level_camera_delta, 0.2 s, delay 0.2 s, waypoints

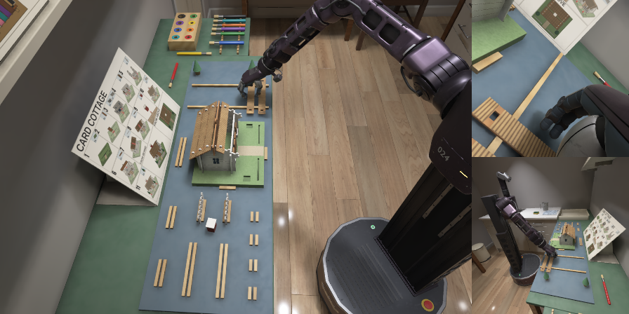R 16 833 914, 0 100 0, -100 0 6, 29, tips 13 19 104, 20 60 105, 5 60 106, -8 34 56, -18 33 50. Base. Camera 877, -4 80 60, 100 5 0

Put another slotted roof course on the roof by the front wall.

R499511500500500500499t500500500m500500500r500500500l500500500 B500500500
